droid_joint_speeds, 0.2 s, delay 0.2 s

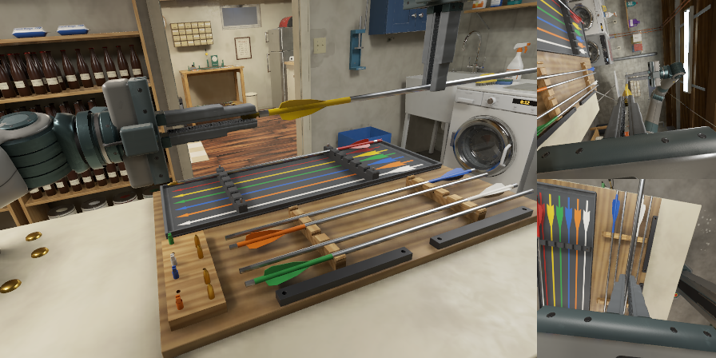R joints 144 59 -127 108 -63 94 143, 503 -399 286, -1 0 -100, -98 21 1, 8. L joints 73 34 -72 97 -23 44 15, 574 -68 279, -21 -98 0, 1 0 100, 7. Torso joints 711. Base. Camera 202 128 373, 78 -47 -42, -54 -84 -7

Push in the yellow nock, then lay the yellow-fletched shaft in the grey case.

[0.00, 0.00, 0.00, 0.00, 0.00, 0.00, 0.00, 1.00, 0.00, -0.04, -0.01, 0.00, -0.02, -0.04, 0.01, 1.00, 0.000, 0.000, 0.000, 0.00]
